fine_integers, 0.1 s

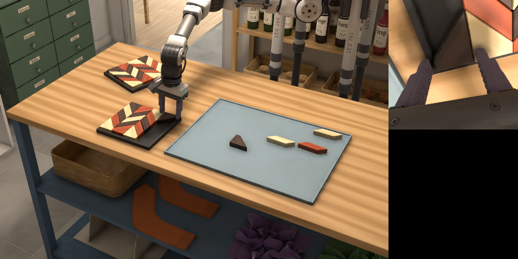R 795 -265 39, 1 -8 -100, 0 -100 8, 56. Base. Camera 2051 609 1009, -70 -43 -56, -51 86 -2
79508,-26481,3912,30602,78,91,5616,0,0,0

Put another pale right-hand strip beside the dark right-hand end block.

79338,-26010,5712,30600,345,102,5616,1,-2,0
